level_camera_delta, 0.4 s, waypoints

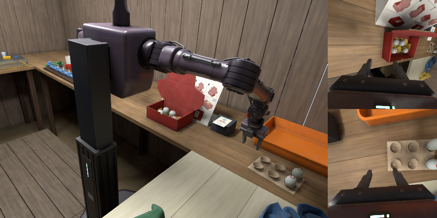R 455 579 852, 15 97 17, 69 2 -72, 60. L -117 499 1418, 38 87 -33, 66 -50 -56, 60. Base. Camera 698, 3 44 90, 100 -6 0

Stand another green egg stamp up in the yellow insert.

R605510390497530502500 B500500500
